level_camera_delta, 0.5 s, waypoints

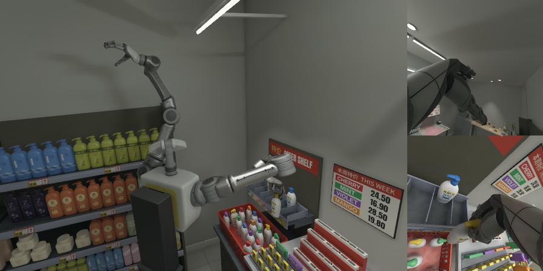R 437 774 1259, -2 99 -13, 98 -1 -19, 17, tips 16 34 134, 26 67 135, 6 68 135, -11 46 60. L -510 -188 1268, -98 17 -11, 6 77 64, 104, tips 9 10 133, 25 -112 135, 6 -113 135, -11 -113 131. Base. Camera 1855, -2 25 97, 100 7 0

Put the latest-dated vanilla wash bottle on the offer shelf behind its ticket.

R633489517509505490486t501522493i498488496m499490495r500500500 L500500501500500500500 B500500500
